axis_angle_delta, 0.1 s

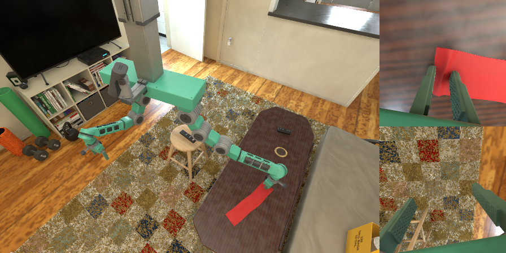R 330 -320 588, 0 0 -100, 0 -100 0, 104. L -12 842 436, 0 1 -100, 88 -48 0, 25. Base. Camera 716 570 1733, -60 -28 -75, -42 91 0

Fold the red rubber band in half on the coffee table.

right position: 0.0 0.0 0.0
left position: 0.0 -0.2 -0.4; rotation: -0.45 0.89 0.02 0.5; gripper: 1.8
